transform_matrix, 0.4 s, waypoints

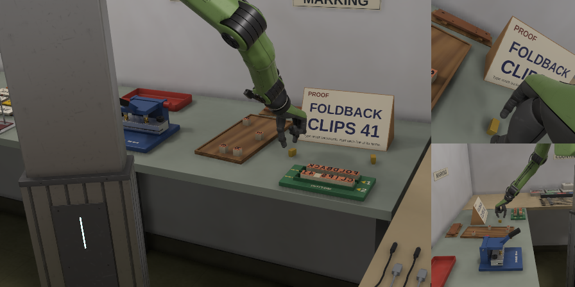R 204 -557 54, 0 3 -100, 65 -76 -2, 17, tips 15 24 124, 15 70 126, 7 44 74, -10 40 66. Base. Camera -1488 -350 813, 91 1 -41, -2 -100 -6
matrix: 0.763 0.647 0.001 0.204 0.646 -0.762 0.027 -0.557 0.018 -0.020 -1.000 0.054; gripper: 0.017; thumb: 0.015 0.024 0.124; index: 0.015 0.070 0.126; middle: 0.007 0.044 0.074; ring: -0.010 0.040 0.066
base: 0.000 0.000 0.000

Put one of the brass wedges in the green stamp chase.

matrix: 0.764 0.645 -0.003 0.205 0.645 -0.764 0.026 -0.556 0.014 -0.022 -1.000 0.053; middle: 0.007 0.044 0.075; ring: -0.010 0.040 0.065
